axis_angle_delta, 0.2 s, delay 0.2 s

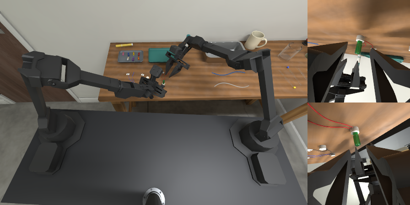R 385 -56 63, -57 51 -64, -67 -74 1, 25. L 327 -12 40, 66 -44 -60, 56 83 1, 36. Camera -140 3 640, 50 2 -86, 5 -100 0

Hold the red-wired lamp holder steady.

right position: -1.0 0.6 -1.0; rotation: 0.32 -0.93 0.20 0.5
left position: 2.2 -0.8 -1.8; rotation: -0.87 0.33 -0.37 0.5; gripper: 3.3
